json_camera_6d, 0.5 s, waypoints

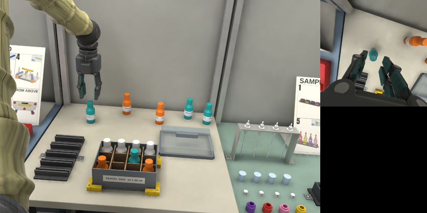R -266 -54 1136, -7 88 47, 100 8 0, 42. Camera 639, 7 -88 -47
{"arm": {"position": [-0.266, -0.054, 1.136], "rotation": [0.037, -0.469, 0.882, 0.997, 0.081, 0.001], "gripper": 0.042}}

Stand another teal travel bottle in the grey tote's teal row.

{"arm": {"position": [-0.270, -0.020, 1.156], "rotation": [0.038, -0.478, 0.877, 0.997, 0.080, 0.000], "gripper": 0.042}}
